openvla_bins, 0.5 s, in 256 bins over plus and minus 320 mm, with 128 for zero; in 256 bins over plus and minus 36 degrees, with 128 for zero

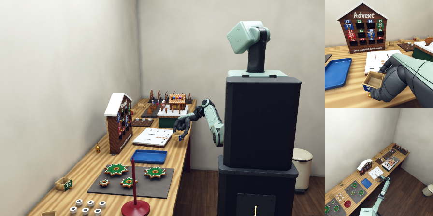R 111 168 1850, -34 92 -20, -77 -15 62, 32, tips 19 21 149, 20 91 150, 8 54 76, -13 51 68. Base. Camera 1611, -2 -96 -28

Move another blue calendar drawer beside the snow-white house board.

128 132 130 127 126 129 37 128 128 128 128 128 128 128 128 128 128 128 128 128 128 128
